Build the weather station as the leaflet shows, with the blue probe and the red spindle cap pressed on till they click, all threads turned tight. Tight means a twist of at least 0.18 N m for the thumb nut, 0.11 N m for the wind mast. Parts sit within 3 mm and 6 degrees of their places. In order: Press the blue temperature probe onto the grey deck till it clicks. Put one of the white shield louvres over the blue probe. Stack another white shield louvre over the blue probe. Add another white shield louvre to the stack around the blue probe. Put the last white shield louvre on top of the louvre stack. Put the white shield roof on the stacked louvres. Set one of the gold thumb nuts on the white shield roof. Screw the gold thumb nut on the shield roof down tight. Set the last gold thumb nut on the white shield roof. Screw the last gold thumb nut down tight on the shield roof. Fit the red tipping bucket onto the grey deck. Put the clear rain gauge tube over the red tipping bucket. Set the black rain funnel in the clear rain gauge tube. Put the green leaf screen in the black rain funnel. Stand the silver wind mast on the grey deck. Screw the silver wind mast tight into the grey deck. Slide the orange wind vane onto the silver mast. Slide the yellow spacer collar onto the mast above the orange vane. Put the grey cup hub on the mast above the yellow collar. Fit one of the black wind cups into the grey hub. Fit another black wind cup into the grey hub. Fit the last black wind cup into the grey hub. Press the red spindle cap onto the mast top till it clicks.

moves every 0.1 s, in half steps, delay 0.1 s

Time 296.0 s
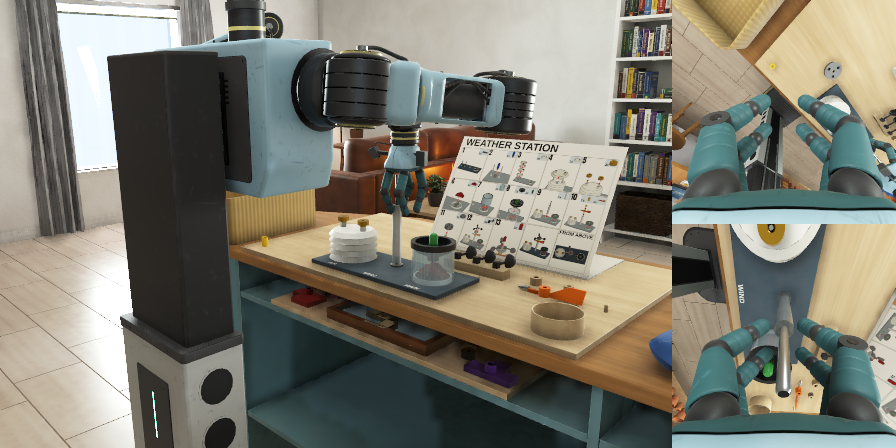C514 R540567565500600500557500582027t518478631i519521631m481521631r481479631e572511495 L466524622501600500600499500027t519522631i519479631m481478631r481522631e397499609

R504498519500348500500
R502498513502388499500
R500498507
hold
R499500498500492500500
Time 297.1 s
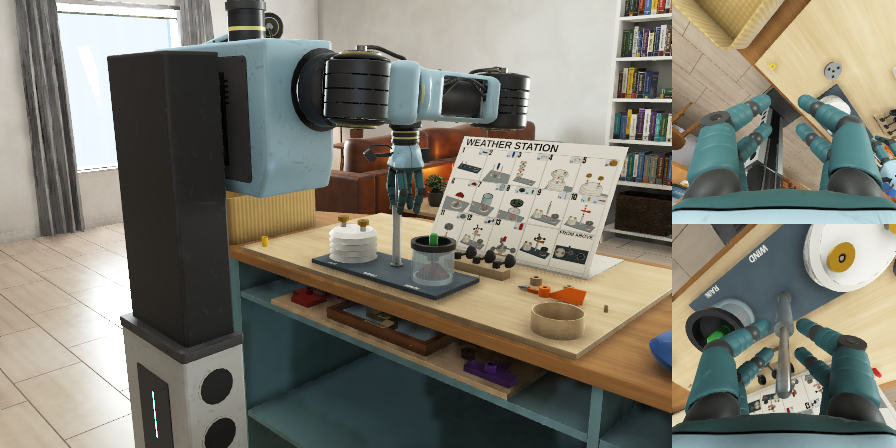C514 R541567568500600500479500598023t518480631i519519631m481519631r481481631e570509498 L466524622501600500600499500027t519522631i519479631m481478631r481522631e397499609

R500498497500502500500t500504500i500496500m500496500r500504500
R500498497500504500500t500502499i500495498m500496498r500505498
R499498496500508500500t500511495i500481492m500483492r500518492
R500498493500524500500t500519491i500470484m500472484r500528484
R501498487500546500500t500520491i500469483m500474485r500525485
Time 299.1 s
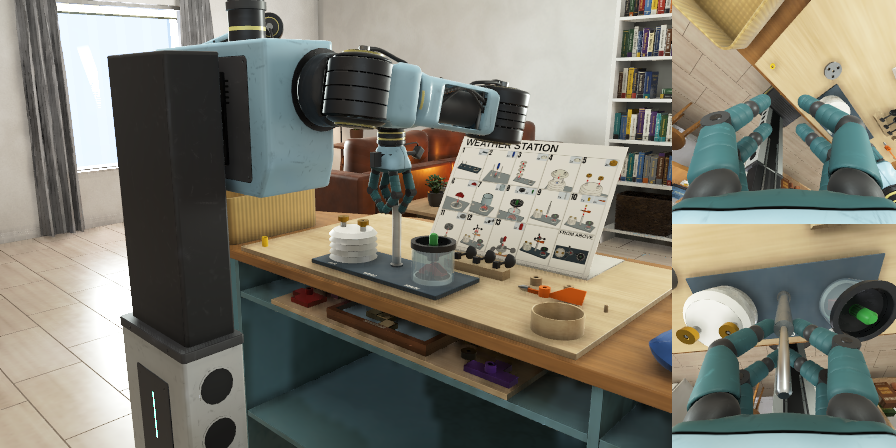C514 R532567565500600500552500415014t519485630i519515631m481506628r481495627e570515497 L466524622500600500600500500027t519522631i519479631m481478631r481522631e397499609

R496498522502658499500i500479490r500511494
R501498522502658499500t500512495m500489494
R507498520500658500500i500480491r500510495
R511498519500658500500t500512496m500490495
R516498516500658500500
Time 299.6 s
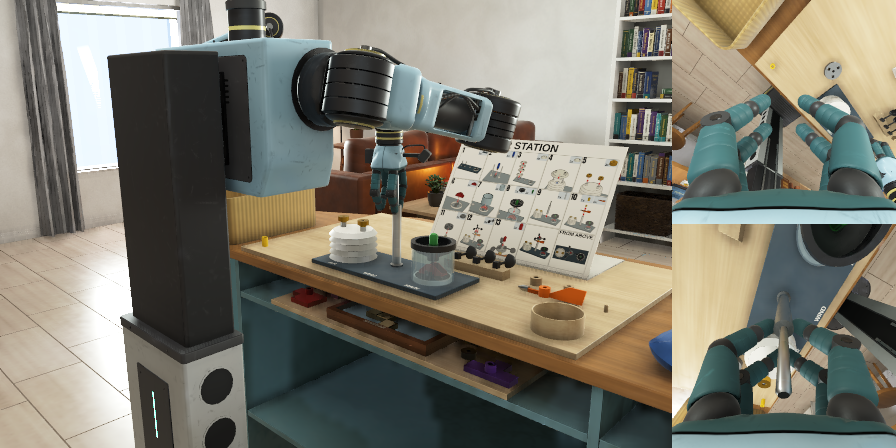C514 R532567570500600500450500413014t519485630i519515631m481506628r481494628e567518501 L466524622500600500600500500027t519522631i519479631m481478631r481522631e397499608

R520498510500658500500
R522498506500658500500i500481491m500491495
R523500501499658498500t500511496i500482492m500492496r500509496
R524500495499658498500t500510496i500483493r500508496
R525498490499658498500m500493496
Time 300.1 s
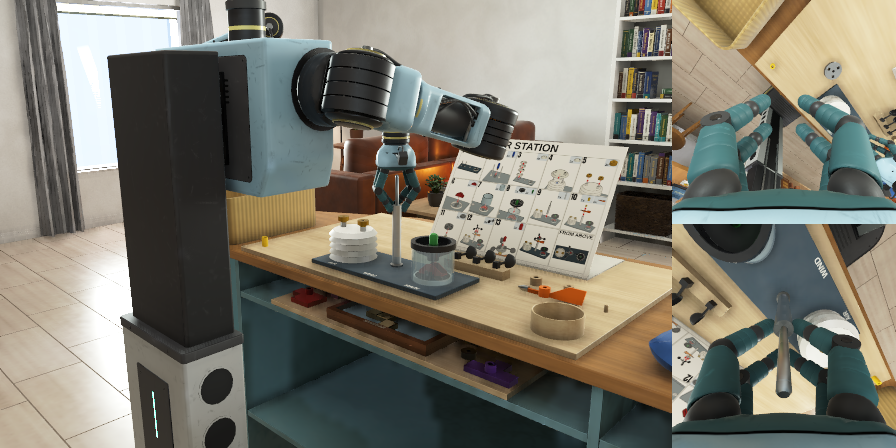C514 R536567572500600500400500501014t519485630i519515631m481506628r481494628e566520501 L466524622500600500600500500027t519522631i519479631m481478631r481522631e397499608

R522498486500652500500r500507496e499526488
R515498487502612499500i500484493
hold
Ri500482492m500492496r500508496
R500498497500508500500
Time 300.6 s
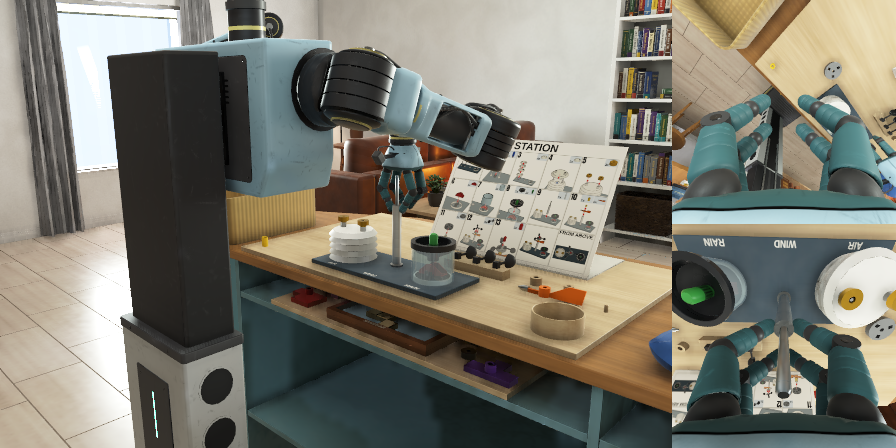C514 R540567570500600500431500572014t519485630i519515631m481506627r481494628e566524499 L466524622501600500600499500027t519522631i519479631m481478631r481522631e397499608

Rt500511495i500481491m500491495r500510495
hold
Rt500509497i500485494m500493497r500507497
R500498497500498500500t500503499i500495498m500498499r500502499
R499498498500494500500t500499500i500501500m500501500r500499500
R497498500500482500500t500497500i500503500m500503500r500497500
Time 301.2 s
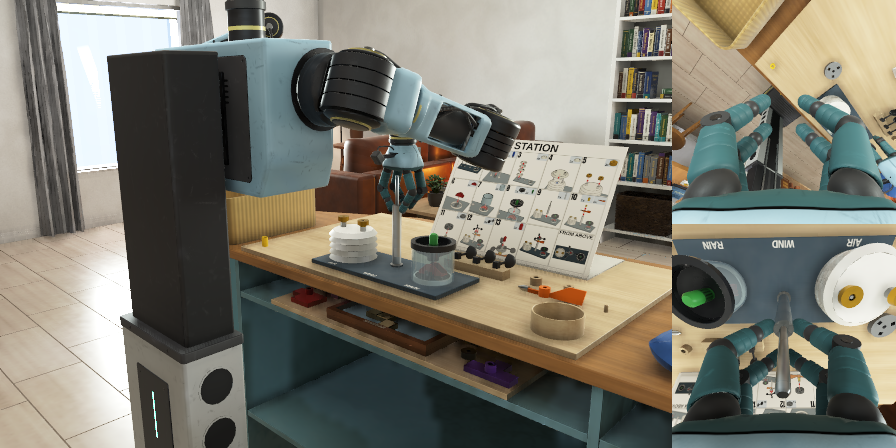C514 R540567570500600500432500573016t519484630i519516631m481506628r481494628e566525499 L466524622501600500600499500027t519522631i519479631m481478631r481522631e397499609

R496498501500462500500t500496500i500504500m500504500r500496500
R490500503500424500500
R484500504500388500500m500506501r500494501
R478500504500360500500i500502500m500508502r500492502
R476498500500348500500m500508502r500492502
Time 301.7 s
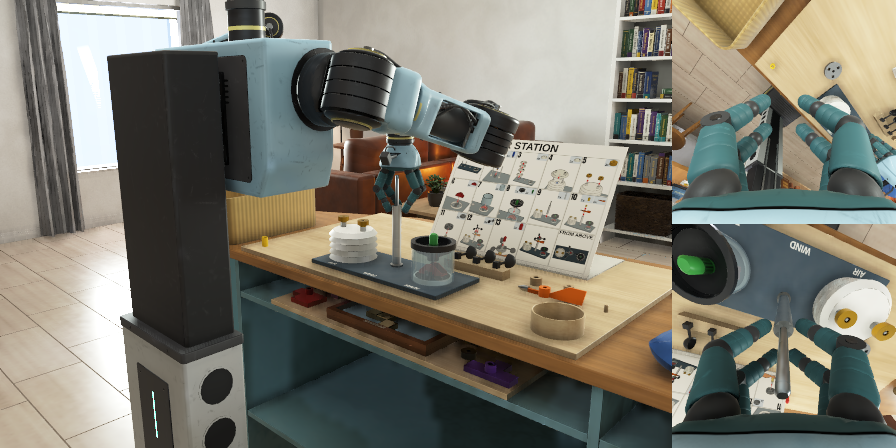C514 R538567571500600500408500539024t519480630i519520631m481512628r481488628e565523500 L466524622500600500600500500027t519522631i519479631m481478631r481522631e397499609

R475498496500344500500t500499501m500507502r500493502
R477498492500342500500
R478498486500342500500m500503501r500497501
R480498482501340502500m500502501
R484498477500340500500
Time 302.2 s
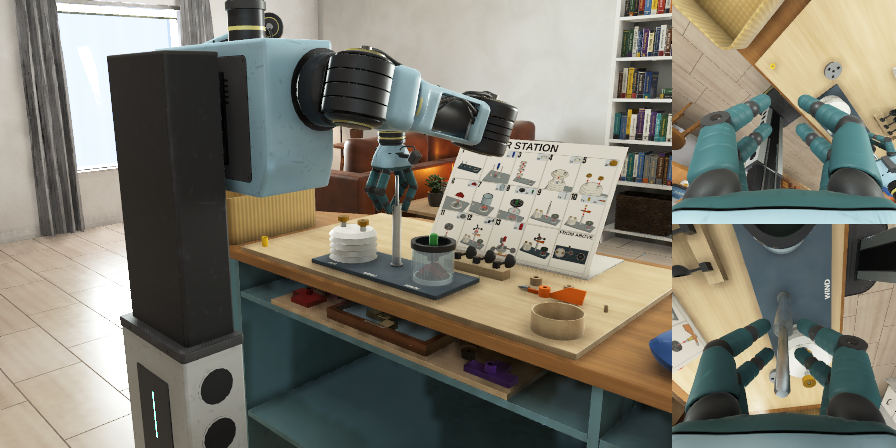C514 R533567571500600500421500439026t519479631i519521631m481520630r481480631e566519502 L466524622500600500600500500027t519522631i519479631m481478631r481522631e397499609

R489500474500340500500
R495500472500342500500
R499498471498342501500
R505498472498342501500
R509498474500342500500
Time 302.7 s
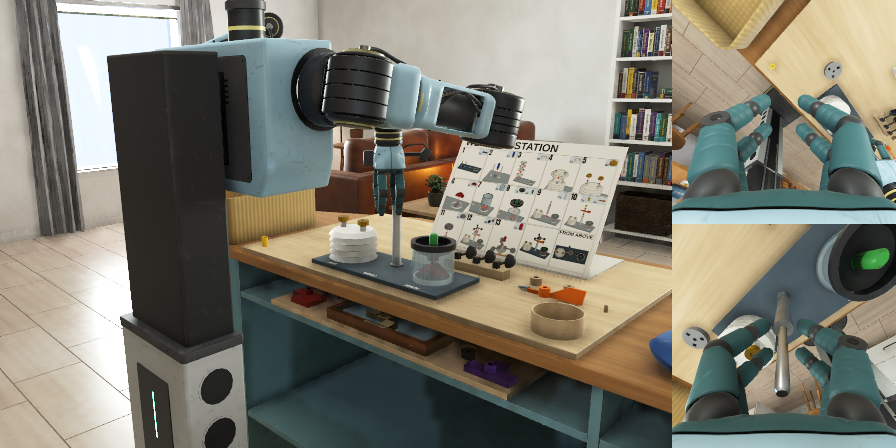C514 R532567566500600500516500401026t519479631i519521631m481521631r481479631e568516499 L466524622501600500600499500027t519522631i519479631m481478631r481522631e397499609

R514498478500340500500
R518500480500340500500
R520500483500340500500
R523500488500342500500
R525498494500342500500
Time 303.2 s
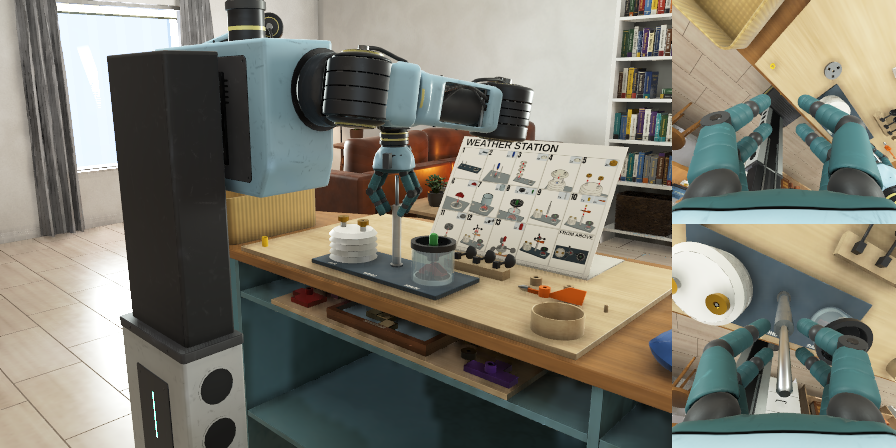C514 R534567563500600500591500458026t519479631i519521631m481521631r481479631e571513496 L466524622501600500600499500027t519522631i519479631m481478631r481522631e397499609

R524498500500342500500
R523498505500340500500
R521498509500340500500
R518500514500340500500
R514500517500340500500
